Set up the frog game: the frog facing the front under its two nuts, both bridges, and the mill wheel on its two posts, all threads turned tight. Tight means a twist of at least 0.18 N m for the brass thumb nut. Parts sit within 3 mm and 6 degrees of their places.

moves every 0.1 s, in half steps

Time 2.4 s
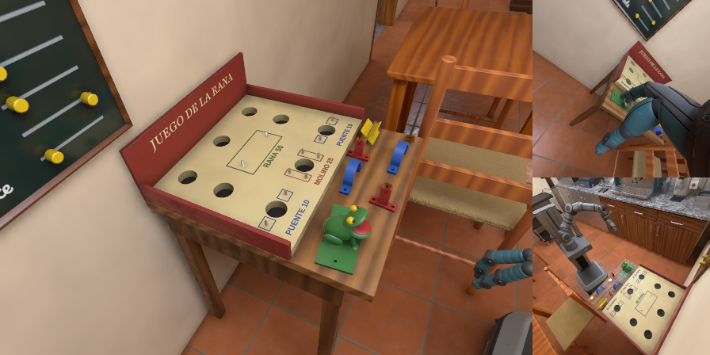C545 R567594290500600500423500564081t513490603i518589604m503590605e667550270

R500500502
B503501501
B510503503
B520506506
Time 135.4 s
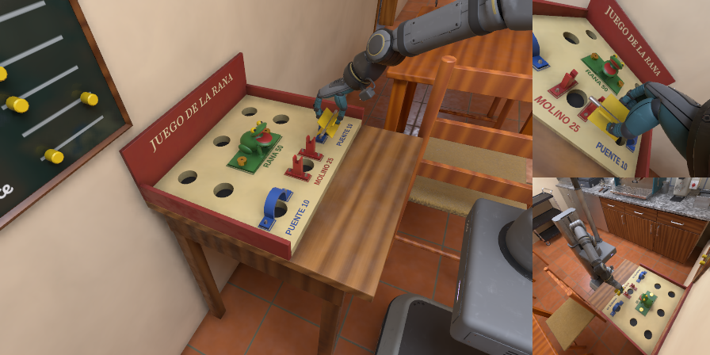C545 R527619419501600500412501548025t513519604i518558605m503556605e599537357

R407494439
R428522453500498502500
R454542469
R475554484
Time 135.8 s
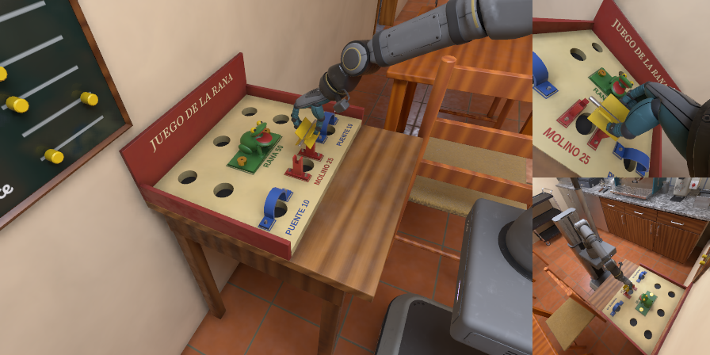C545 R515620411500600500412500547025t513519604i518558605m503556605e592538356

R489546493
R496530498
hold
hold
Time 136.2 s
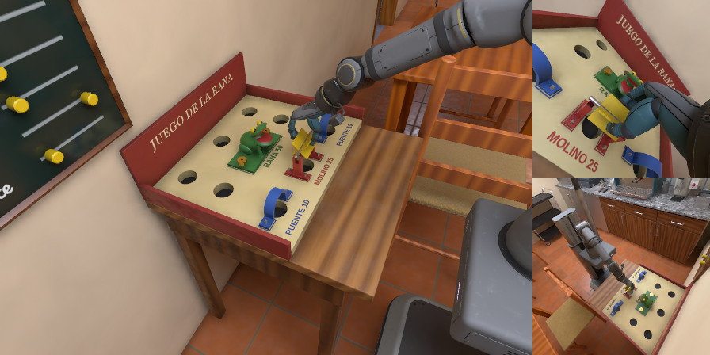C545 R513626410500600500411500547025t513519604i518558605m503556605e590540358

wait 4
R502496500
hold
hold
hold
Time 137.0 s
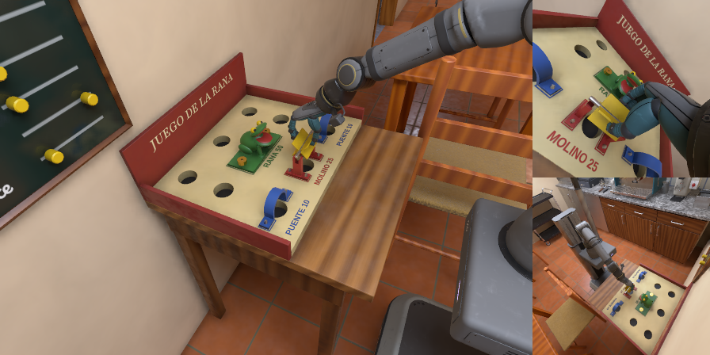C545 R513626410500600500411500547025t513519604i518558605m503556605e591540358

hold
R500500502498502500500
R500502502496504500500t502512498
R500504502494504502500
R500508500
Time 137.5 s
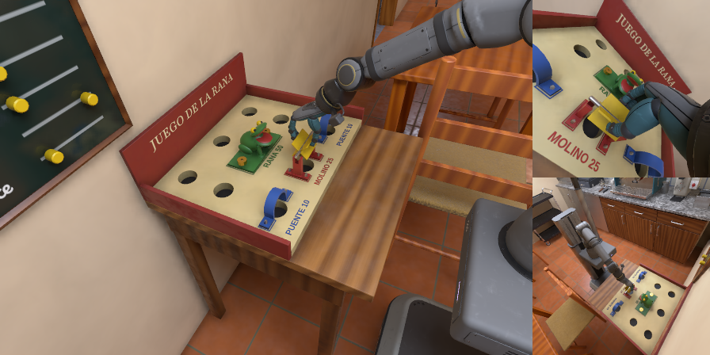C545 R513627410499600498412500548025t513519604i518558605m503556605e591540358

R500510500
R500512500
R500512500
R500514500
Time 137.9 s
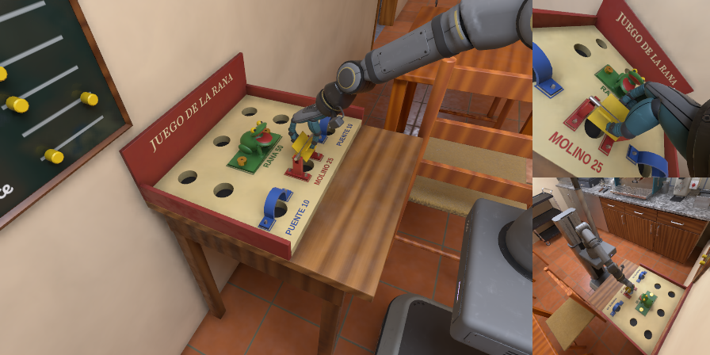C545 R513629410499600497412500548025t513519604i518558605m503556605e590541359

R500514500
R500512500
R502512500
R502512500
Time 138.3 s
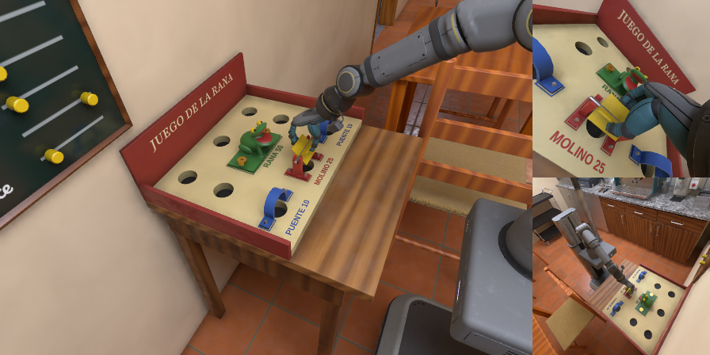C545 R513631410499600497412500548025t513519604i518558605m503556605e590541360

R502510502
R500506502
hold
hold
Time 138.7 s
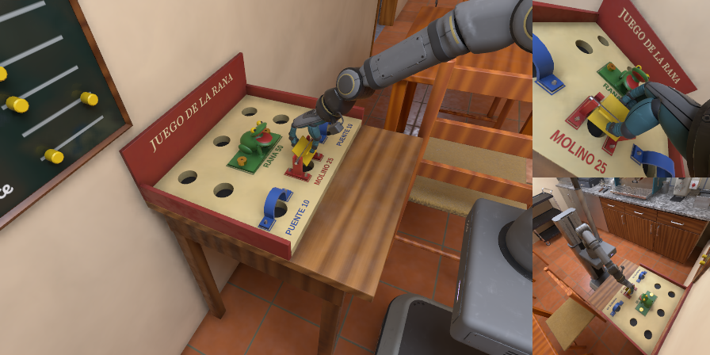C545 R513632410499600497412500548025t513519604i518558605m503556605e590542361

R500500500
hold
hold
R500502500
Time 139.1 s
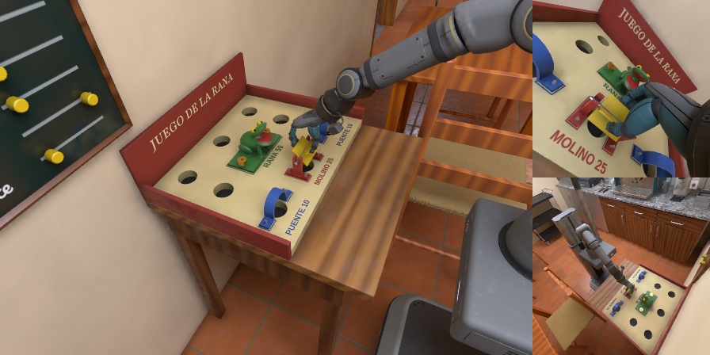C545 R513632410499600497412500548024t513520604i518558605m503556605e590542361

hold
hold
hold
hold
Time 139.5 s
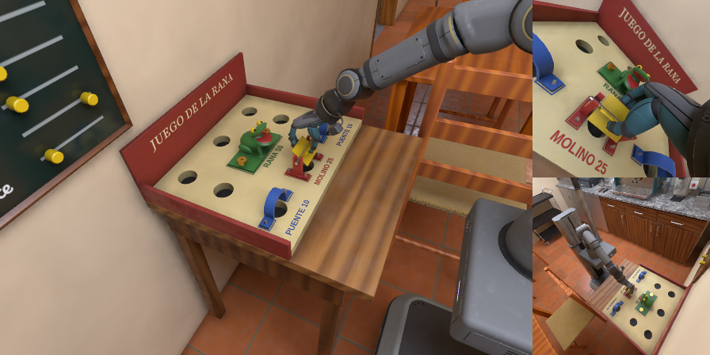C545 R513633410499600497412500548022t514521604i518558605m503555605e590542361

Rt501505499i500495499m500499499
R502498500t500499500i500499500m500501500
R502496500i500501500
Rt500498500i500501500m500502500
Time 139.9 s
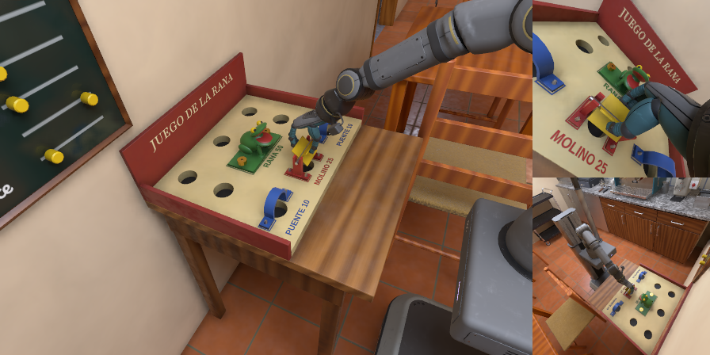C545 R513633410499600497412500548026t513520604i518560606m503557605e590542361

R500494500t500498500i500502500m500502500
R500494500t500497500i500502500m500503500
R500494500t500491500i500508500m500510500
R500492500t500484500i499515499m500515500
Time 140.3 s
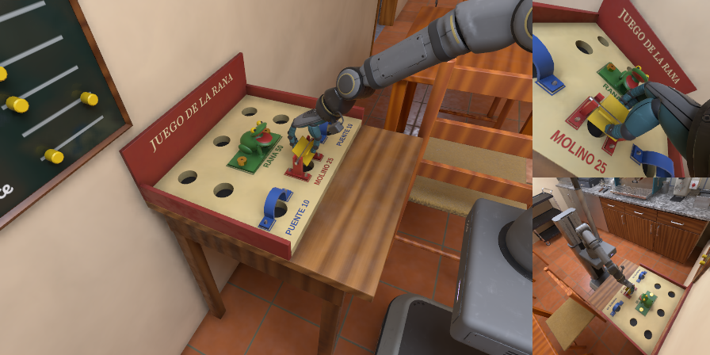C545 R513632410499600497412500548039t513513604i518566606m503564605e590542361

R500478500m500514500
R500458500t499492500i500507500m500509500
R502432500t499498500
R508410495
